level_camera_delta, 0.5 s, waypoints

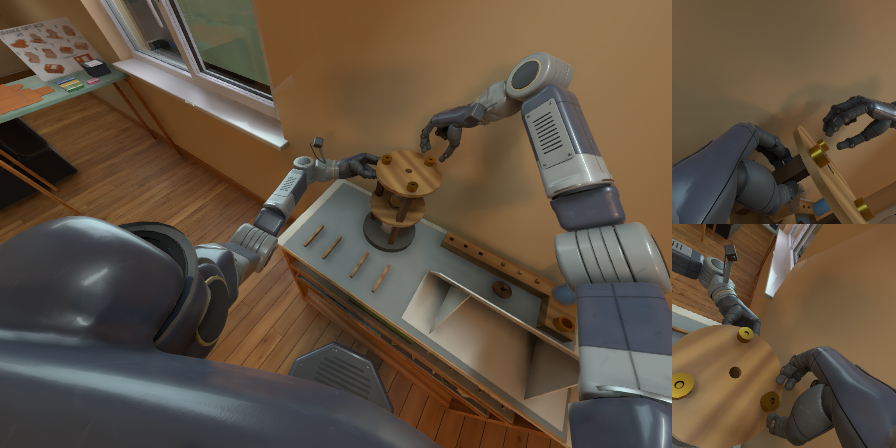R 261 378 497, 0 100 0, -58 0 81, 37, tips 15 21 125, 24 73 126, 7 73 125, -10 41 66, -21 39 60. L 138 463 509, 82 0 -58, -58 0 -82, 14, tips 15 -32 124, 24 -61 125, 7 -61 125, -10 -43 56, -22 -42 51. Base. Head 23 55. Camera 725, 0 82 57, 100 0 0

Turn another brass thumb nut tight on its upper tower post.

R500504500500495500498t500501500i500499500m500500500r500500500l500500500 L500500500500500500486t503477492i498514495m499510496r499500500l500500500 B500500500
